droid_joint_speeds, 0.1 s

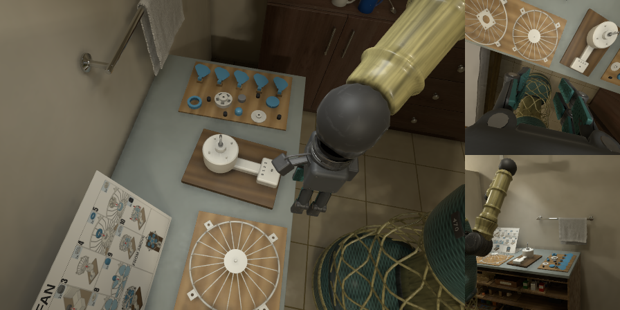R joints 153 12 47 107 -30 -65 55, 597 53 399, 0 1 -100, 1 -100 -1, 56. Torso joints 609. Base. Camera 721 311 939, 5 -50 -86, -99 -16 4

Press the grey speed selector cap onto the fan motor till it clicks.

[-0.07, 0.28, -0.27, 0.16, -0.25, 0.12, -0.18, 0.63, 0.001, 0.000, 0.000, 0.00]
